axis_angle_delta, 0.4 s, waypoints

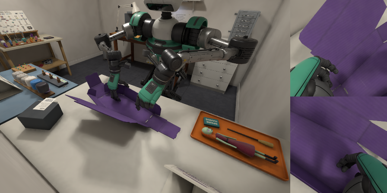R 468 -21 820, -50 12 -86, 86 -1 -50, 80, tips 15 0 125, 25 96 125, 6 93 126, -10 40 66, -21 39 60. L 543 203 909, -36 -24 -90, -93 17 33, 53, tips 15 0 124, 15 -93 125, 6 -44 74, -10 -40 66, -22 -39 59. Base. Camera 917 463 1272, -66 -47 -59, -59 80 3

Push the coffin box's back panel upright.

right position: -0.4 -0.1 -1.5; rotation: -0.04 0.99 0.10 2.4; gripper: 9.3; thumb: 0.0 0.0 0.0; index: 0.0 0.9 -0.2; middle: 0.2 1.7 -0.1; ring: 0.0 0.0 -0.1; little: 0.0 -0.1 0.0
left position: 1.0 2.9 -0.9; rotation: -0.18 0.24 0.95 17.0; gripper: 5.3; thumb: 0.0 0.0 0.0; index: 0.1 0.1 0.0; middle: 0.0 0.0 -0.1; ring: 0.0 0.0 0.0; little: 0.0 0.0 0.0
